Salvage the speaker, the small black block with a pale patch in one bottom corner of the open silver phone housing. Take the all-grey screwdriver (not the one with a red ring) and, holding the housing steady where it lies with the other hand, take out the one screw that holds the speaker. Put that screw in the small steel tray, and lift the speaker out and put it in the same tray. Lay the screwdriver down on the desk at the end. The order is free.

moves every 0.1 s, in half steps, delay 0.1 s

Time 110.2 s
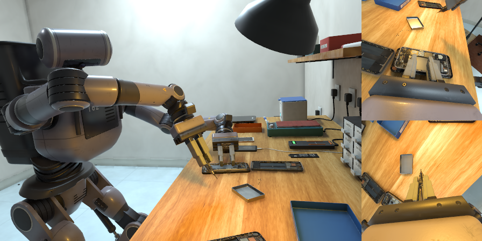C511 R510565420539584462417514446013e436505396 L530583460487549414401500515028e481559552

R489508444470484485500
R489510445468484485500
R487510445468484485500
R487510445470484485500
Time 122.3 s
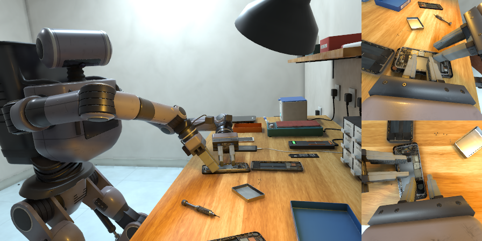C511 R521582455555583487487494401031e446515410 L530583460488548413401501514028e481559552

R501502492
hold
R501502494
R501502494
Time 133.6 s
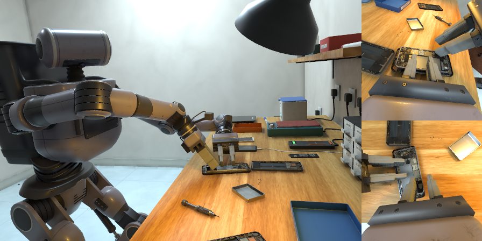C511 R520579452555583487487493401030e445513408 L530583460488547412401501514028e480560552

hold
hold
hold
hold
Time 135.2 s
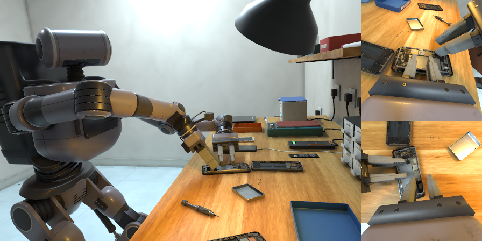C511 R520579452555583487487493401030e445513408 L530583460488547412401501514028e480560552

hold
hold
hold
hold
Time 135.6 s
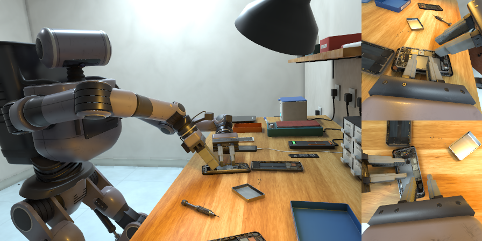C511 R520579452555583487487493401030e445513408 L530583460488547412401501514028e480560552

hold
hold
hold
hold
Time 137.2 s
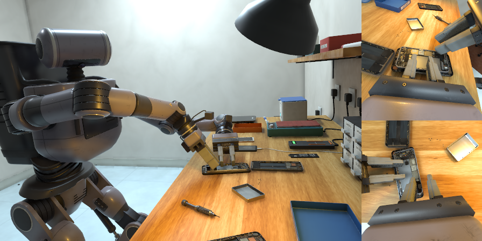C511 R521578451555583487487493401030e444513407 L530583460488547412401501514028e480560552

R503502494
R503504496
R503504496
hold
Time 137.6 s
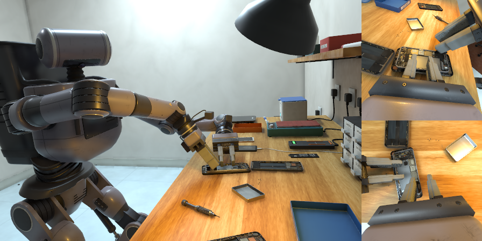C511 R520577450555583487486493401030e444512406 L530583460488547412401501514028e480560552

hold
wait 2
R502504498
R503504496
R503504494
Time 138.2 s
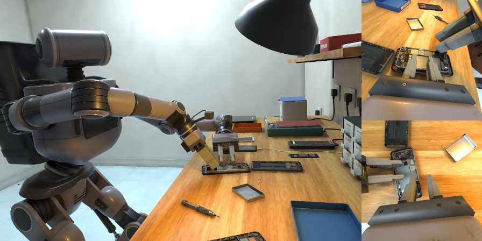C511 R520577450555583487487493401030e444512406 L530583460488547412401501514028e480560552

R503504494
R503504494
hold
R501504494
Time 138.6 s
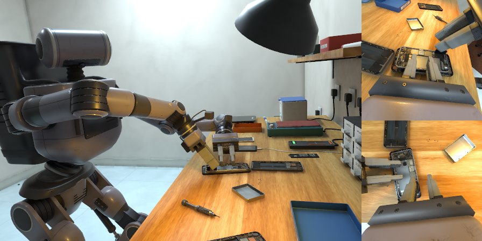C511 R520577449555583487487493401030e444512405 L530583460488547412401501514028e480560552

hold
R503504496
hold
hold
hold
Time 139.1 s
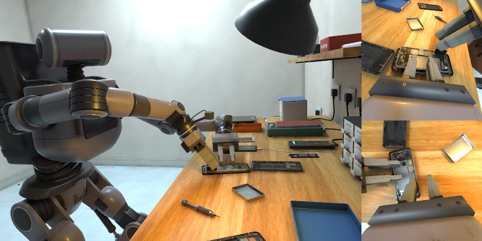C511 R520577449555583487487493401030e443512405 L530583460488547412401501514028e480560552

hold
R502502498
R502498498
R504496503
R505498509504502499500
R501504516507502497500
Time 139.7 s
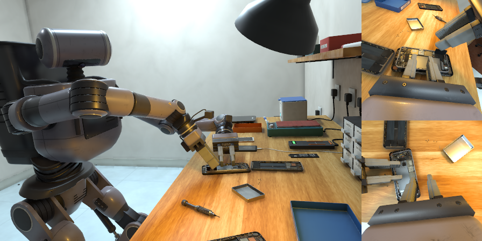C511 R520576449555583487486493401030e443512405 L530583460488547412401501514028e480560552

R497510518509502497500
R497516516507502497500
R498518510506502499500
R501518506
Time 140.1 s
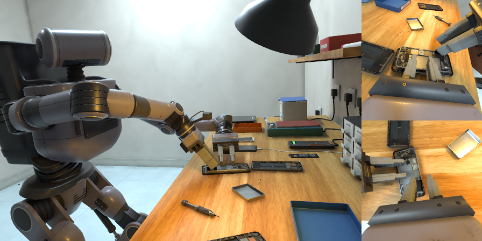C511 R520578452556582490484499401030e444513405 L530583460488547412401501514028e480560552

R502514502
R502512500500500500500
hold
R502504498
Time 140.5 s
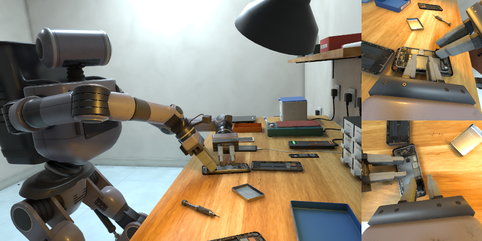C511 R519580453556582491484500401030e444515405 L530583460488547412401501514028e480560552

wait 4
R504504499
hold
hold
hold
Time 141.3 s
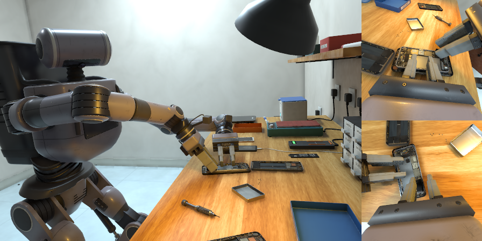C511 R520580453556582491484500401030e444515405 L530583460488547412401501514028e480560552

hold
hold
R502502500500500500497
hold
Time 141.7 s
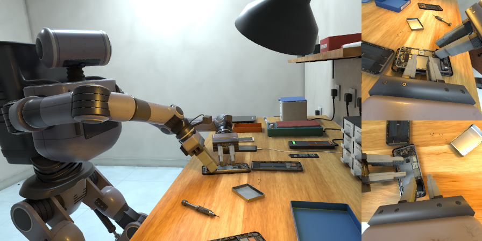C511 R520580453556582491484500401030e444515405 L530583460488547412401501514028e480560552

hold
hold
R502502498500500500497
hold
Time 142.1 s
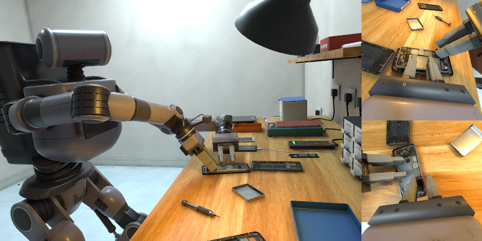C511 R520580453557582491484500401027e444515405 L530583460488547412401501514028e480560552

R502502498500500500497
hold
R502504500502500502497
hold
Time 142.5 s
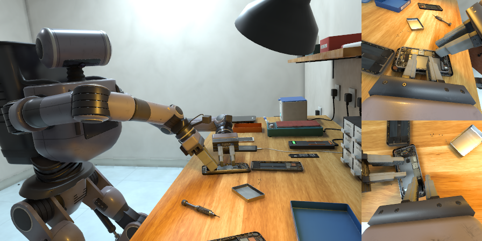C511 R520580453557582491484500401021e444515405 L530583460488547412401501514028e480560552

R502504498500500500497
hold
R502502498500500500497
hold
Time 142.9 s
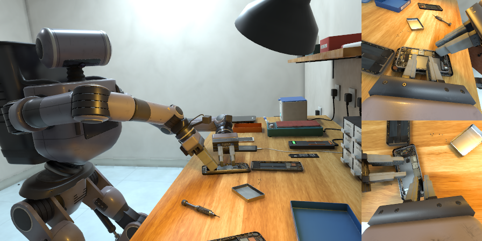C511 R520580453557582491484500401015e444515405 L530583460488547412401501514028e480560552

R502502500500500502497
hold
R504504501500500500497
hold
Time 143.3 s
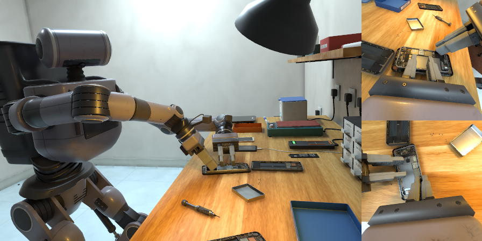C511 R520580453556582491484500401008e444515405 L530583460488547412401501514028e480560552

hold
hold
hold
hold
R502498498
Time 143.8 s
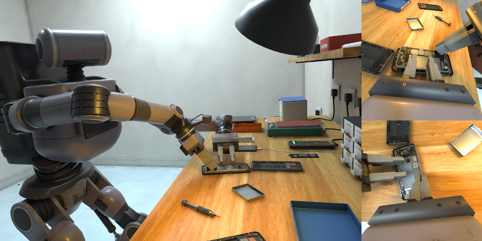C511 R520580453556582491484500401004e444515405 L530583460488547412401501514028e480560552

R505488497
R505466493498498500500
R511452482496498501500
R521460455486494502500
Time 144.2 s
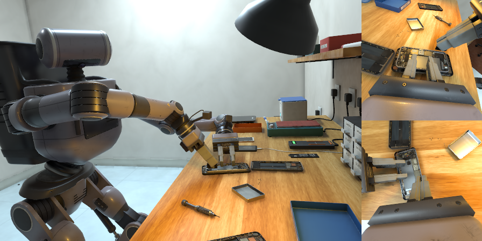C511 R520575452557582490485499401004e443513405 L530583460488547412401501514028e480560552

R534484428477488502500e495482495
R542496416471486503500
R542498414471486503500
R542498414471486501500
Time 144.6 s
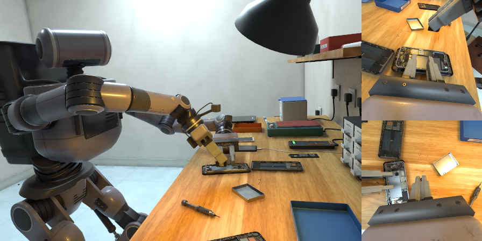C511 R527571438557580481493482402004e442509403 L530583460488547412401501514028e480560552

R540500413471486501500
R539510419473488502500
R533520432478490500500
R521538459486492502500
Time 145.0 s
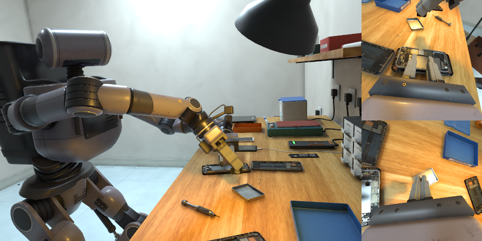C511 R535571421558576472502464407004e442510403 L530583460488547412401501514028e480560552

R511546484
R504534499
hold
hold
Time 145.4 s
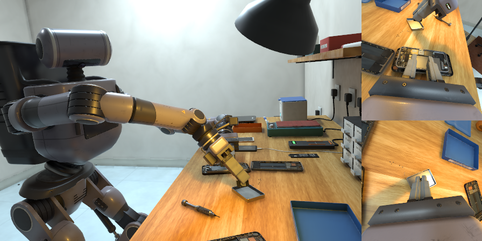C511 R537578417559575470505459409004e443515403 L530583460488547412401501514028e480560552

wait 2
R504506499
R507508497
R509512497500500500500
R511512498
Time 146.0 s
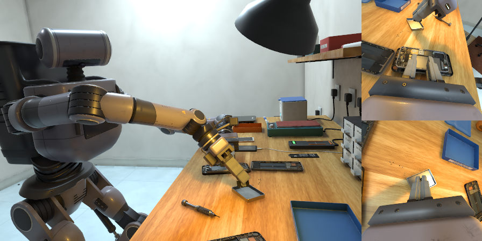C511 R537578417559575470505460409004e443515403 L530583460488547412401501514028e480560552

R511512498
R506512499
R504512499
R502510498
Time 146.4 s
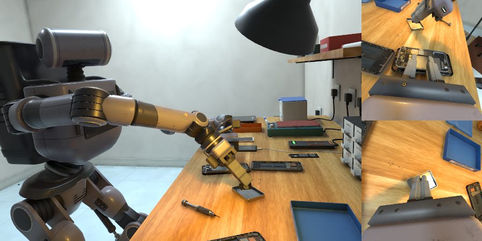C511 R538580417559575470505459409004e444517404 L530583460488547412401501514028e480560552

R502508498
R500508498
R502510498
R502510498
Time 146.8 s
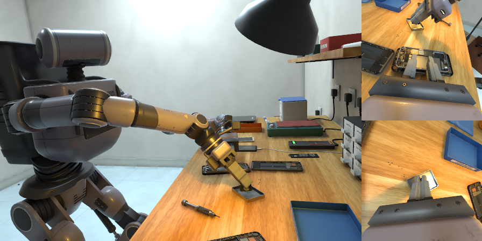C511 R538581416559575470505459409004e444518405 L530583460488547412401501514028e480560552

R502508500
R502508500
R502508500
R502508498
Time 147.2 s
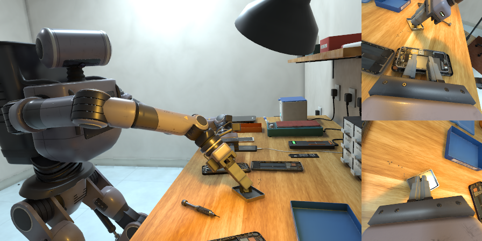C511 R538582416559575470505459409004e444518405 L530583460488547412401501514028e480560552

R502504498
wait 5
R502504500500500500523
hold
hold
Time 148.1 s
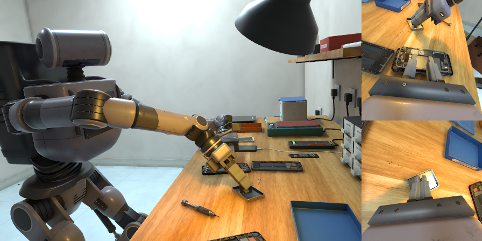C511 R538582416559575470505459409004e444518405 L530583460488547412401501514028e480560552

hold
hold
hold
R502506498
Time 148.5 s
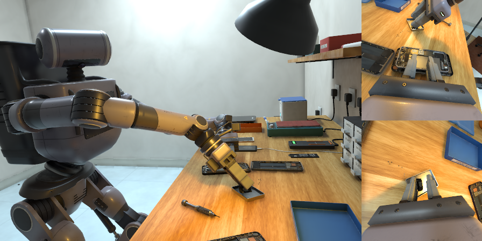C511 R538582417559575470504459409026e444518405 L530583460488547412401501514028e480560552

hold
hold
R502504498
hold
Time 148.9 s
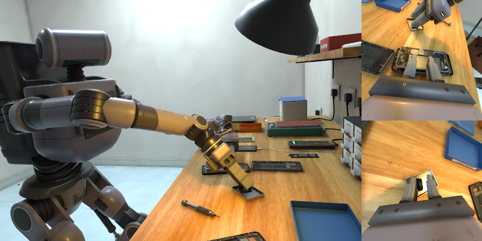C511 R538582416559575470505459409026e444518405 L530583460488547412401501514028e480560552

R502502500
R502500502
R503498505
R503494509
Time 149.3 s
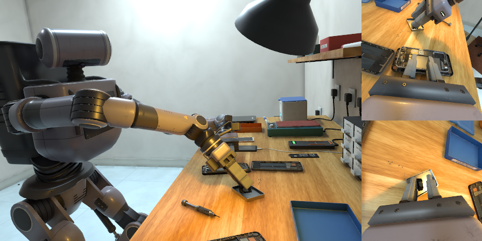C511 R538581417559575470505459409027e444518404 L530583460488547412401501514028e480560552

R502488511
R502480512
R504468515
R502470512
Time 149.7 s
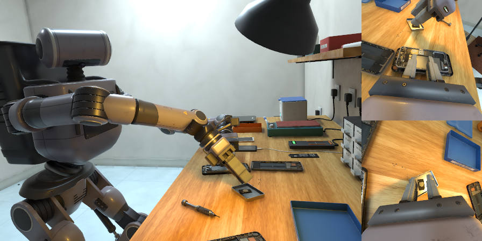C511 R538578419559575470505459409027e444516405 L530583460488547412401501514028e480560552

R503484507
R502500500
hold
hold
R485502530514506504500
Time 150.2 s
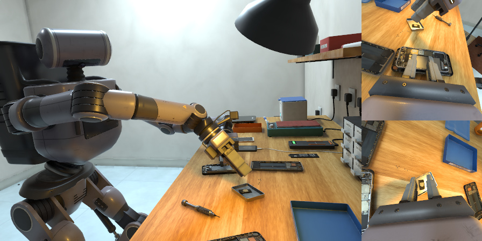C511 R538574421559575470505459409027e444514405 L530583460488547412401501514028e480560552

R468500562527510508500
R459498576533510511500
R460498575533512511500
R459498576535512512500e500494500
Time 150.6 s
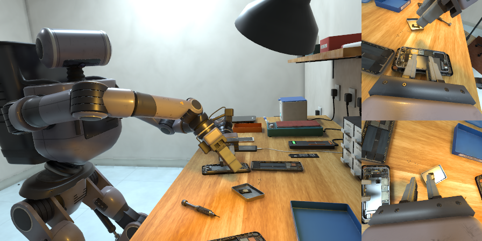C511 R532573431554581478501474404027e443513405 L530583460488547412401501514028e480560552

R461500579533510511500e500492502
R468508574527508510500
R478520571519506507500
R490528559512504504500
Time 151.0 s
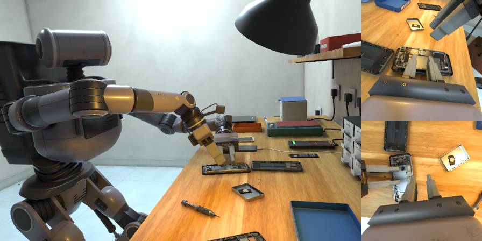C511 R524573447547588493495495400027e444512405 L530583460488547412401501514028e480560552

R501530545
R505520521
hold
R502502498
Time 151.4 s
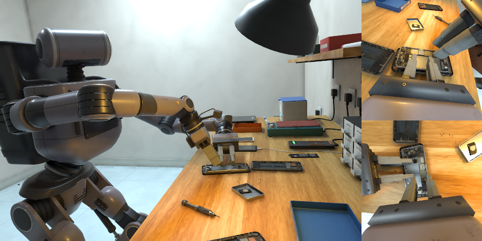C511 R522578456545589497493500400027e446515410 L530583460488547412401501514028e480560552

hold
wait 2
R504504499500500502485
R504506499
R504508501
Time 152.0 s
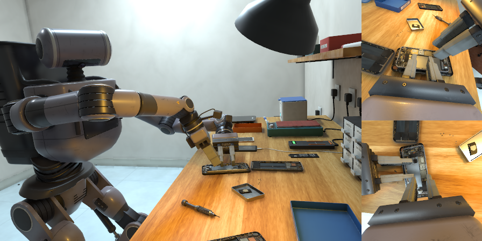C511 R523577456545589497493500400027e446515410 L530583460488547412401501514028e480560552

R502508500
R502510498
R502512498
R502512498
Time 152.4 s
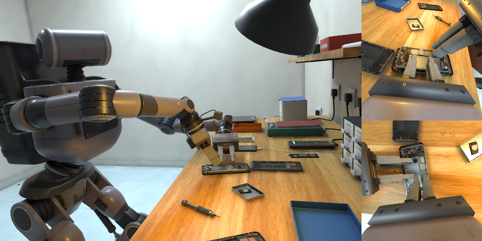C511 R523579456545589497493500400012e446516410 L530583460488547412401501514028e480560552

R502512500
R502512500
R502512500
R502510498
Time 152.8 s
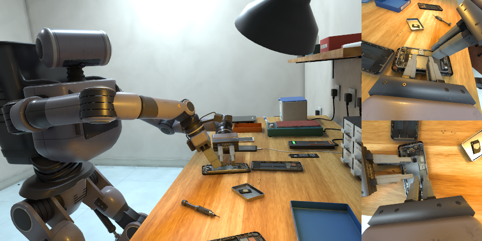C511 R523580456545589497493500400012e447517410 L530583460488547412401501514028e480560552

R502510498
hold
R502506500
R502506500
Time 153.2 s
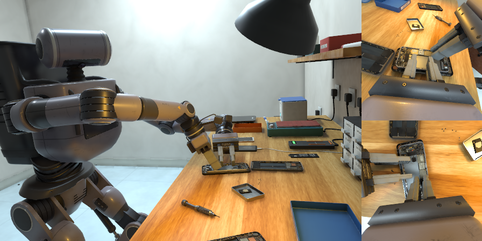C511 R523582456545589497493500400012e447517410 L530583460488547412401501514028e480560552

R502508500
hold
R504506499
R504508499
R502504498
hold
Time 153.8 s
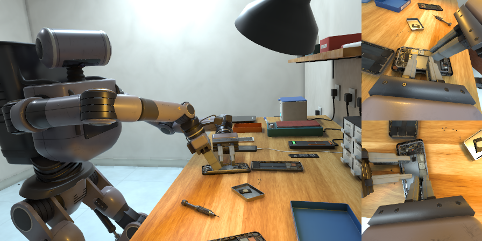C511 R523582456545589497493500400011e447518410 L530583460488547412401501514028e480560552

hold
hold
hold
hold
R502502500500500500497
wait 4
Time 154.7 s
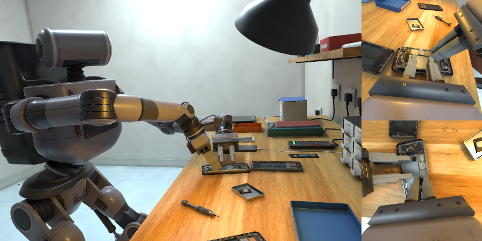C511 R523582456545589497493500400012e447518410 L530583460488547412401501514028e480560552

R504504499500500500497
hold
hold
hold
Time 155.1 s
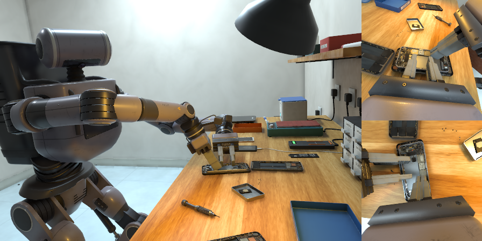C511 R523582456546589497493500400001e447518410 L530583460488547412401501514028e480560552

hold
hold
hold
hold
hold
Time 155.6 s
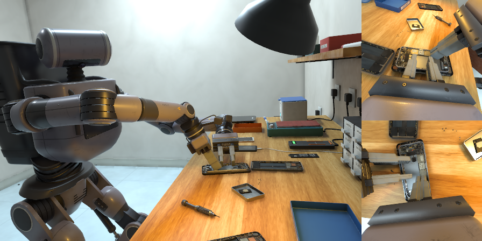C511 R523582456545589497493500400002e447518410 L530583460488547412401501514028e480560552

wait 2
R502498500
R502494498
R502486498
R503482494
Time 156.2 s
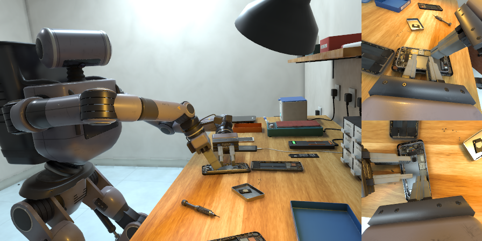C511 R523582456545589497493500400002e447517410 L530583460488547412401501514028e480560552

R502476486
R501474480
R501482484
hold
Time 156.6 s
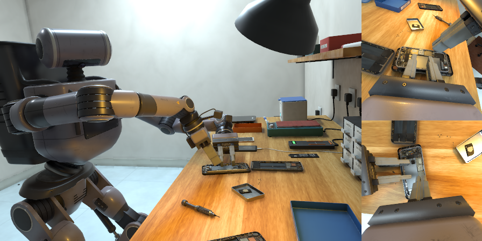C511 R523576454546589497493500400002e445515408 L530583460488547412401501514028e480560552

hold
hold
R516504466500498498500 L499530504
R529502432501498496500 L499520504
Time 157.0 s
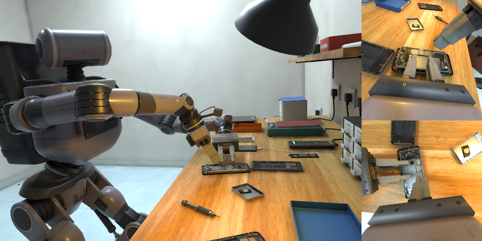C511 R522575453546589497493500400002e445514407 L530583460488547412401501514028e480560552

R537502411501498496500 L498506500
R536500415501498496500 L498488502506500501522
R534498416501498494500 L502464511
R534498414499498494500e485504479 L502442523502498498532
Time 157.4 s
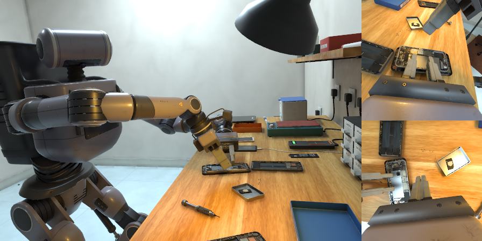C511 R529575438548588498495500400002e442517402 L530582461487549414401499514028e481559553

R534498414499498494500 L497444544510490500500
R534500416499498494500 L490454561516482501500
R529508424501498494500 L487462569518480501500
R518508454 L489478545512488500500
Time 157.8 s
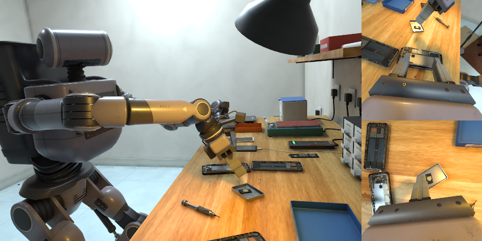C511 R536575420552585498496500400000e440519398 L529571469494555417400499507060e483557563

R506504485 L495492517
R502500500
L500500498500500500500
L500500498
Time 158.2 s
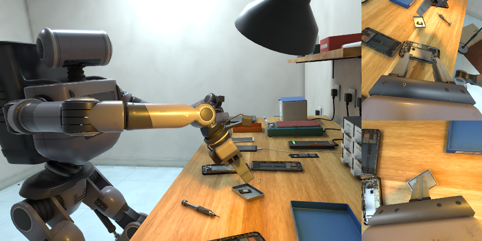C511 R539576414553585499497501400000e440521398 L528568475498559420400499502060e482556570

hold
R500500500 L500500500
hold
hold
